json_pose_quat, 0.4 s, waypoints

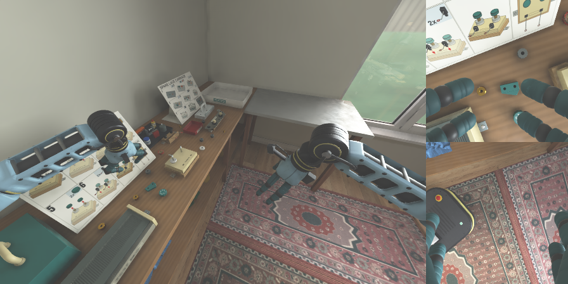R 415 -202 183, 19 22 -96, 77 -64 0, 112, tips 19 -66 131, 19 66 131, -19 66 131, -19 -66 131. L 502 328 182, 26 26 -93, 70 -72 0, 39, tips 19 28 112, 19 -28 113, -19 -28 112, -19 28 112. Base. Head 0 40. Camera 138 0 595, 76 0 -65, 0 -100 0
{"right": {"position": [0.415, -0.202, 0.183], "rotation": [0.061, -0.896, -0.419, -0.133], "gripper": 0.112, "thumb": [0.019, -0.066, 0.131], "index": [0.019, 0.066, 0.131], "middle": [-0.019, 0.066, 0.131], "ring": [-0.019, -0.066, 0.131]}, "left": {"position": [0.502, 0.328, 0.182], "rotation": [0.070, -0.911, -0.368, -0.173], "gripper": 0.039, "thumb": [0.019, 0.028, 0.112], "index": [0.019, -0.028, 0.113], "middle": [-0.019, -0.028, 0.112], "ring": [-0.019, 0.028, 0.112]}, "base": [0.000, 0.000, 0.000], "head": [0.000, 0.699]}

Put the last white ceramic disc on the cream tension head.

{"right": {"position": [0.415, -0.201, 0.183], "rotation": [0.059, -0.896, -0.419, -0.133]}, "left": {"position": [0.463, 0.361, 0.183], "rotation": [0.091, -0.871, -0.448, -0.179], "ring": [-0.019, 0.027, 0.112]}}
